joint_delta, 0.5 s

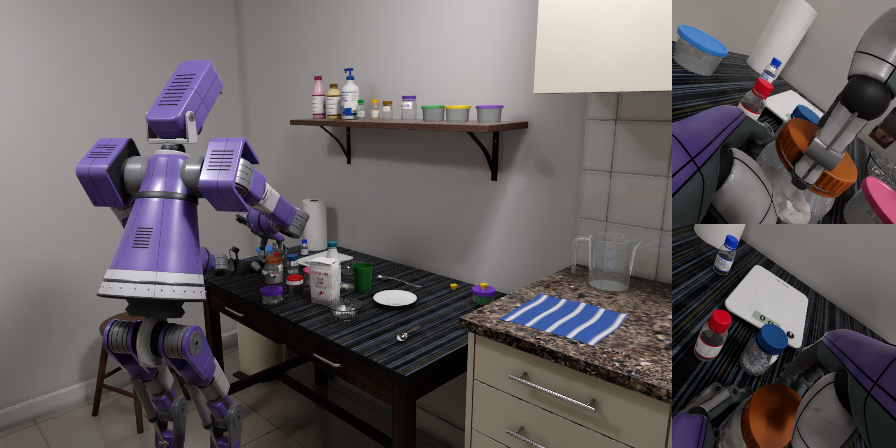R joints 72 21 -70 83 18 -94 96, 559 -107 95, 0 1 -100, 76 -66 -1, 59, tips 13 8 124, 25 82 125, 6 83 125, -11 43 56. L joints 51 8 -57 54 -16 5 122, 558 -109 38, 12 -91 -39, -99 -14 0, 62, tips 14 -9 124, 24 -85 126, 7 -88 125, -10 -43 56. Torso joints 473. Base. Camera -1360 -812 710, 95 22 -23, 22 -97 -2

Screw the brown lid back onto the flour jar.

R510504512520508471496512t500492500i500508500m501508500r500499502 L491498513510496489493513t501509500i500491500m500491500r500501503 B500500500
